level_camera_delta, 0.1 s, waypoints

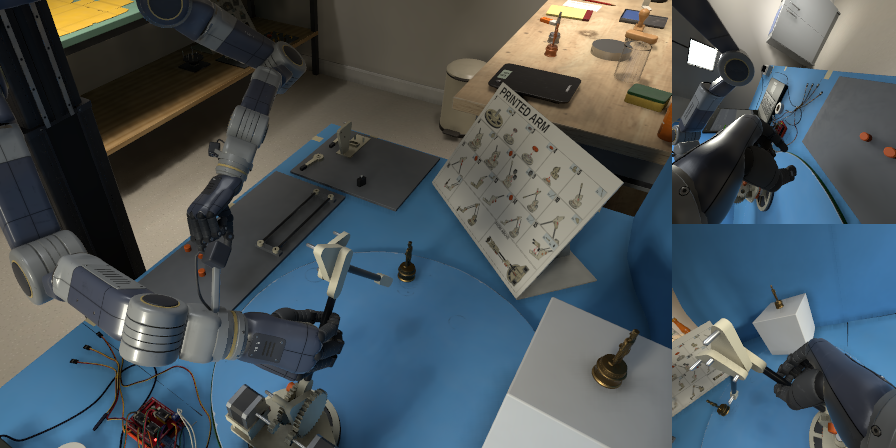R -17 579 474, 46 53 72, 83 3 -55, 2, tips 15 37 124, 22 53 125, 4 55 125, -13 58 121, -27 52 109. L -229 680 733, 16 91 -38, 74 15 66, 12, tips 15 -28 124, 15 -66 125, 7 -44 74, -10 -40 66, -22 -39 60. Base. Camera 816, 0 65 76, 100 1 0

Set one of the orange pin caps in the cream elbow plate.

R500500500501502501498t501514495i499491496m501496498r500499500l501499500 L490510509508506502501i500499500m500500500r500500500l500500500 B500500500
